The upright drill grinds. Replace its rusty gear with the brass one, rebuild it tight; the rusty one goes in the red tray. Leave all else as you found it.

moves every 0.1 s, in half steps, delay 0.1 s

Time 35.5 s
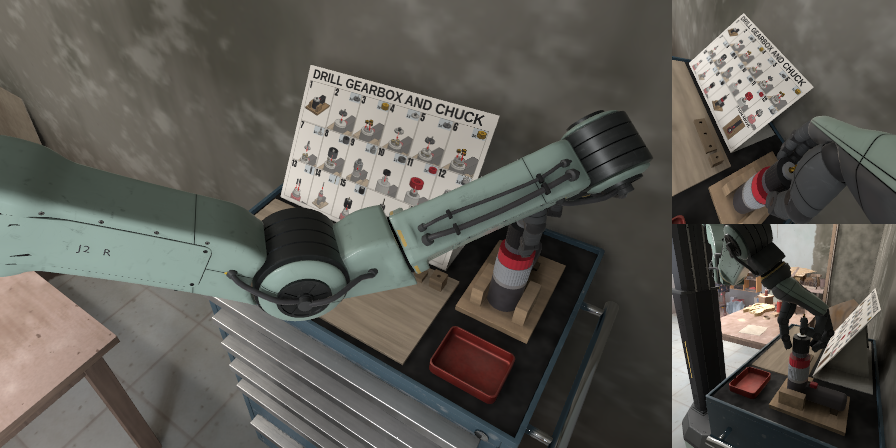C542 R566633386500600500526500597048t520522648i531589650m508589650r486550574e483602340

R497500501500570500500r500498505
R499500502500576500500
R499500502500578500500
R500502500498578499500r500500501
R500502500497578501500
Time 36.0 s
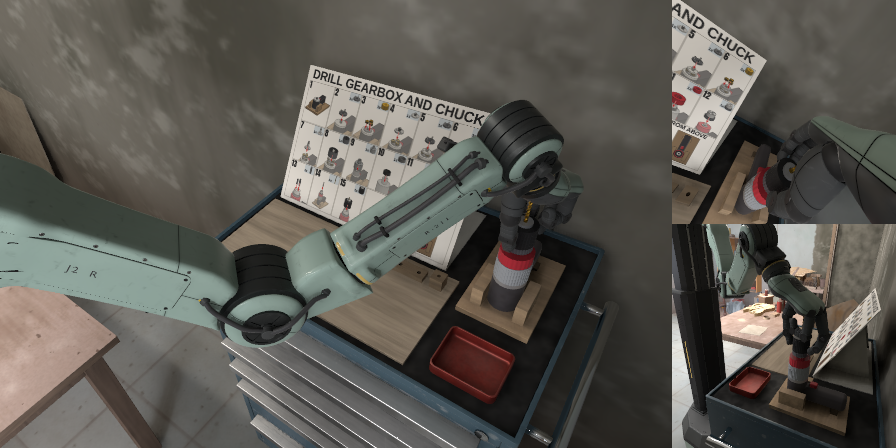C542 R566633386500600501583499555047t520523648i531589650m508589650r486548579e470616344

R499500502497580501500
R501500503498580499500
R501502503498578499500
R499502502497578501500
R499500502497580501500
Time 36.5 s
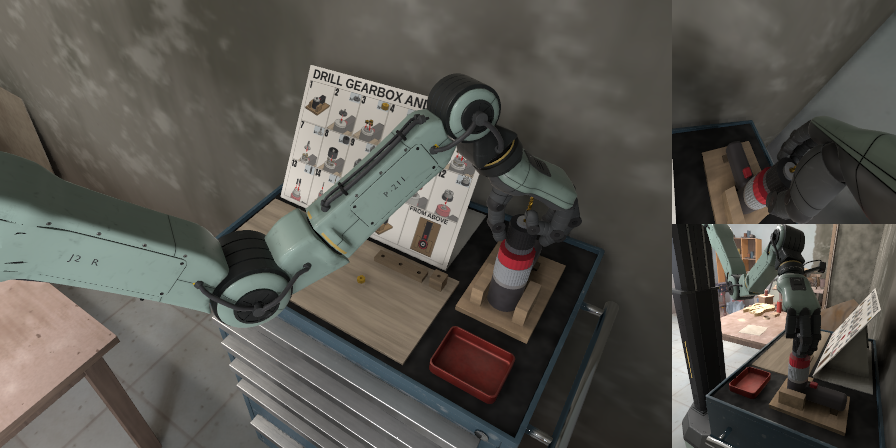C542 R566633386500600501598500482047t520523648i531589650m508589650r486548580e466616354

R499500502497580501500
R499500502497580501500
R501500503496574502500
R502498501496568502500
R500498500497562501500m501499500
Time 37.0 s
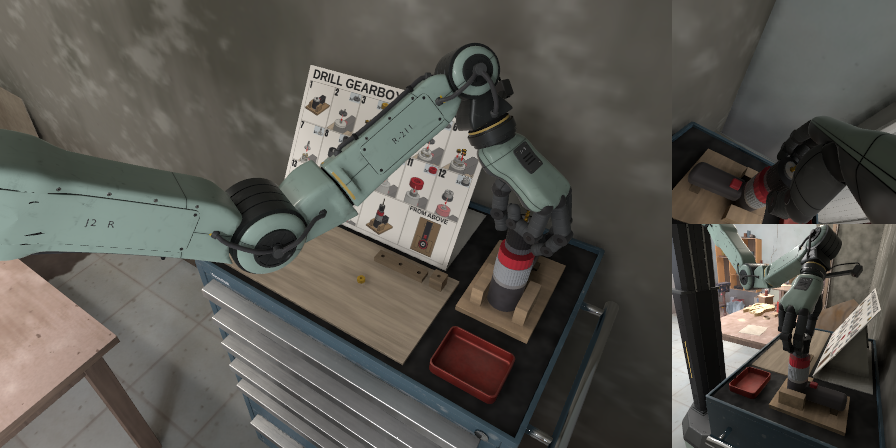C542 R566633386500600500561500421047t520523648i531589650m508589650r486548580e473602366

R497498501499550502500t500504500i500496500m501495500
R498498499499538502500
R500498500500522500500i500496500m500495500
Rt500503500i500496500m500495499
Rt500503500i500496500m500499499
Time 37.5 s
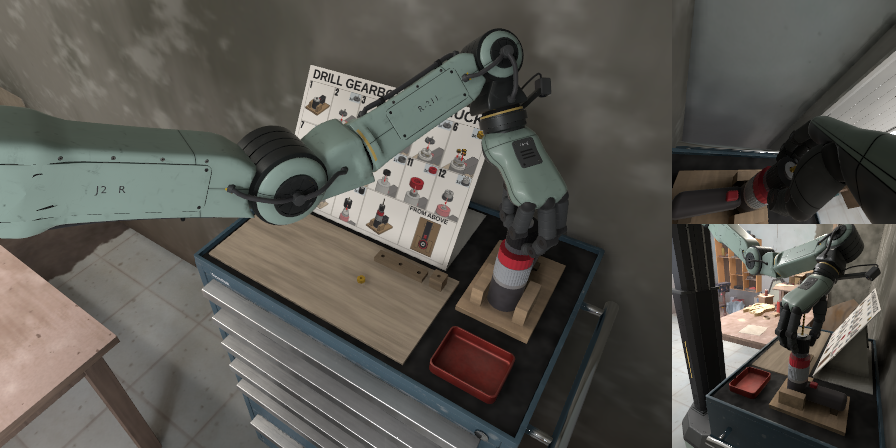C542 R566633386500600500535500406039t520527648i531584650m509584650r486548580e478590370

R500500500500496500500
R499500502t500509498i500497499m499494498r500500499
R499500502500496500500t501520496i499491498m499488497r500500496
R500500500500486500500t502523494i499489497m499486496
R500498500500474500500t501522494i499488497m500486496r500500496
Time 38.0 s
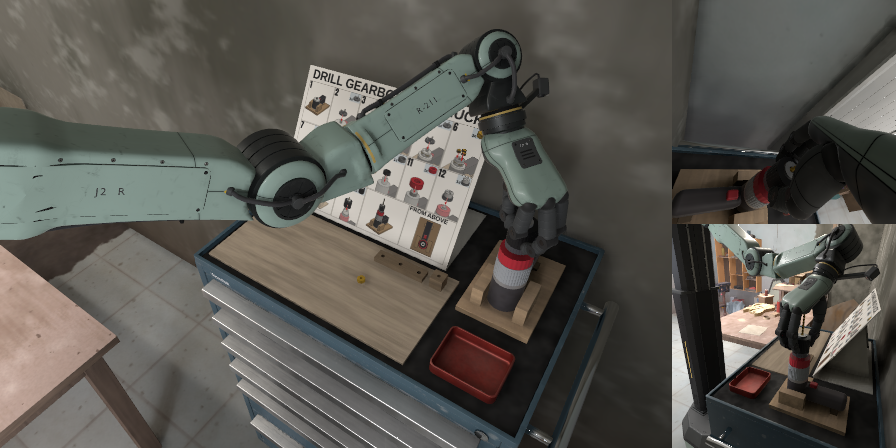C542 R566633386500600500541500409034t520530648i531582650m508583650r486548576e477593369

R500498500500458500500t501523494r500500497
R500500500500444500500t501520495i498490497m500488496r500500497
R500500500500436500500t501522495i498489498m499487496r500501497
R500500500500428500500t502523494m499486496r500501497
R500500500500422500500r500501497
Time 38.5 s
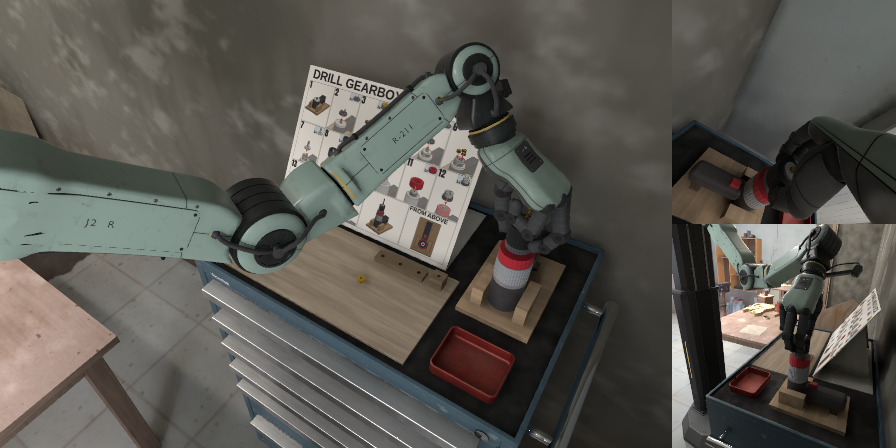C542 R566633386500600500582500443034t520529648i531581650m507582650r486549572e469609362

R498500499500422500500t501522494m500488496r500501497
R498500499503422499500t501519495i499491497m500490496r500501497
R500500500502420501500t500516496i499492498m501491497r500501498
R500500500500420500500t500515497i499493498m501492497r500502499
R500500500502422501500t500515497
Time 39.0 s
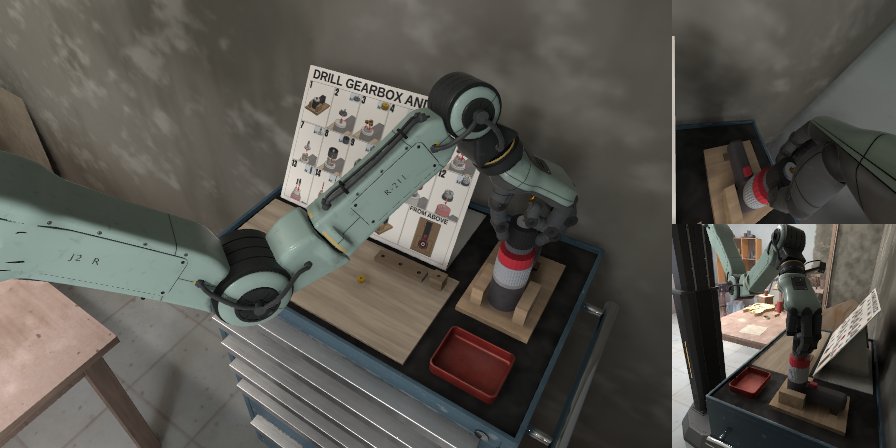C542 R566633386500600499599500516034t520528649i531581650m508582650r486551568e467617350

R500500500502422501500
R500500500502420501500i499494498
R500500500503420502500
R500500500503420502500
R500500500502422501500t500518496i499493499m499491497
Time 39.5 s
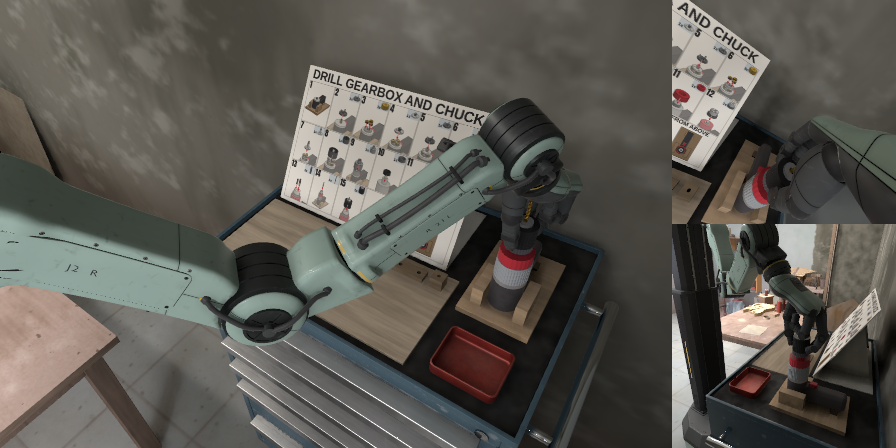C542 R566633386501600499561500580035t520528649i531581649m508582650r486552568e475611341

R500500500502426501500
R500500500501432503500t500519495i499492498
R502500501501438503500t500513497i499495499m500493498
R502500501501450503500t500504499i500498499m500498499
R500500500502464501500t500499500i500501500m500501500
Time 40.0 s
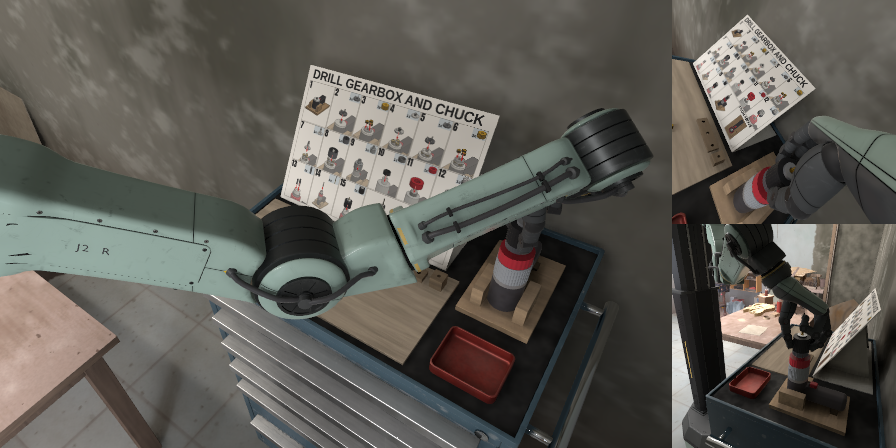C542 R566633386501600500504500600035t521528649i531581650m508582650r486552568e487594340

R500500500502482501500
Rt499500500i500501500m500501500
R497500501499500502500t499500500i500501500m500502500
Rt499497500i500504500m500504500
R500500500t499495500i500506500m500507500r500498504
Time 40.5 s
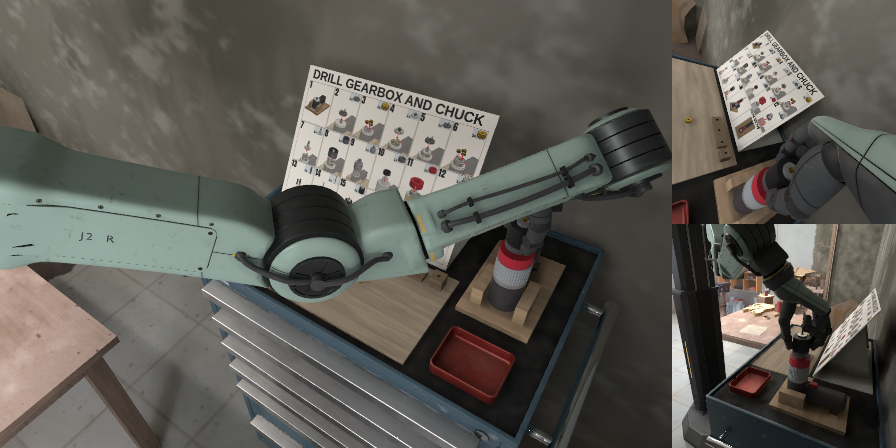C542 R566633386501600500496500600040t521525649i531584650m508585650r486552568e489591340

R500500500t498495500m500505500r500497507
Rt499499500r500497508
R500500500500504500500r500499507
R500500500500516500500r500500505
R500500500500530500500t500501500r500500503
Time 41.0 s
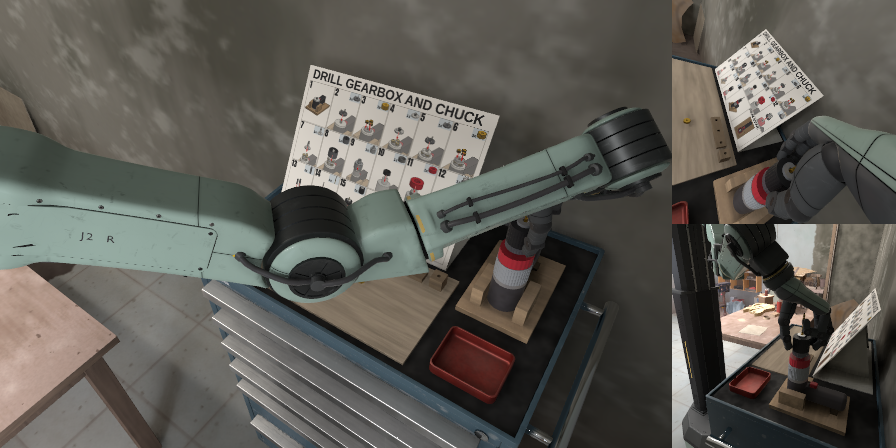C542 R566633386500600500501500600048t520522649i531589650m508590650r486549578e488593340

R498500499500546500500
R497500501500556500500
R499502502500564500500
R499500502500570500500
R499500502498574499500r500500501
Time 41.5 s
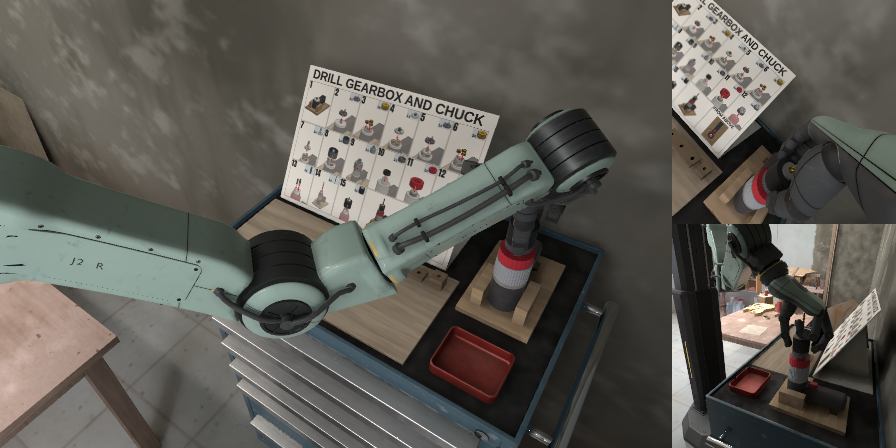C542 R566633386500600501554500584048t520523649i531589650m508590650r486549579e477609340

R499502502498578499500
R499502502500580500500
R500500500498580499500
R500500500497580501500
R501500503497580501500
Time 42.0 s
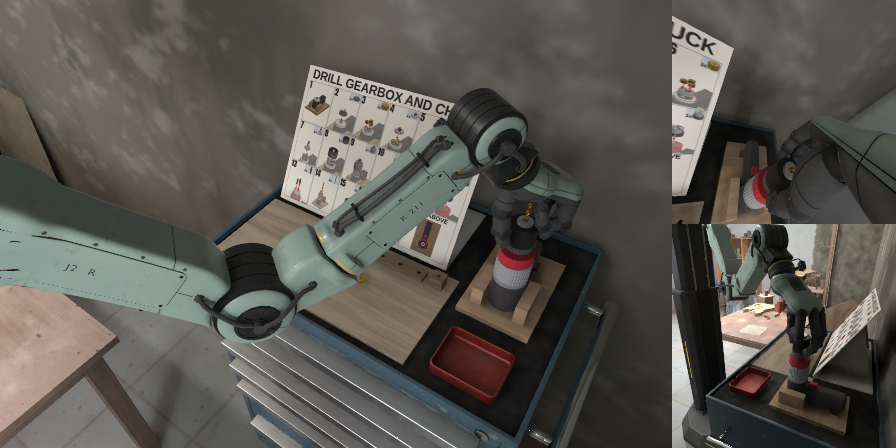C542 R566633386500600501597500524048t520523649i531589650m508590650r486549580e467617348

R501500503497578501500
R499500502497578501500
R499500502496580500500
R499500502496580500500
R501500503497580501500
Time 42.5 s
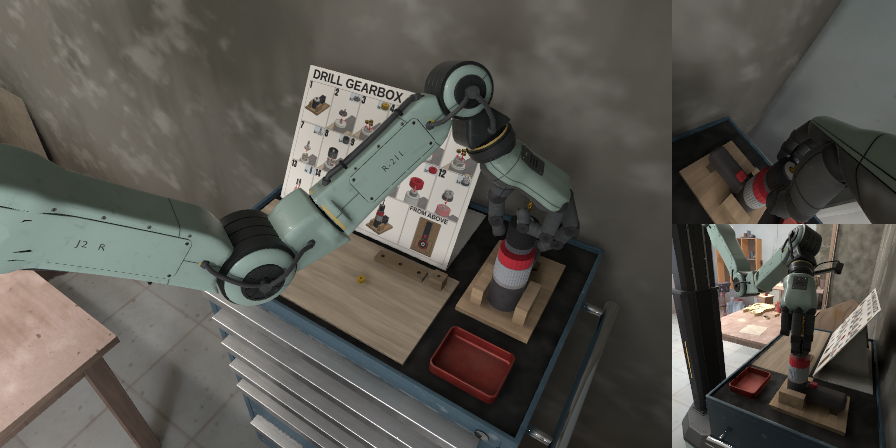C542 R566633386500600501586500450048t520523649i531589650m508590650r486549580e468611360

R501500503497574501500
R500498500497566501500
R498498499499560502500t500502500i500498500m501498500
R500498500499548502500t500505500i500495500m501495500
R500498500499534502500t500505500m500495500
